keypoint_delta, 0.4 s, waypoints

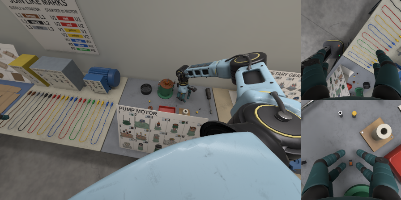R 253 642 427, 24 94 -24, -71 0 -71, 25, tips 19 -20 131, 19 21 131, -19 20 131, -19 -20 131. L -495 333 75, 0 100 0, -44 0 90, 112, tips 19 66 131, 19 -66 131, -19 -66 131, -19 66 131. Base. Head -26 57. Camera 687, 0 84 54, 100 0 0

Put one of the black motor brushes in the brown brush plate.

R500519500496499497502499503t500501500i500499500m500500500r500500500 L500500500 B500500500 E501500
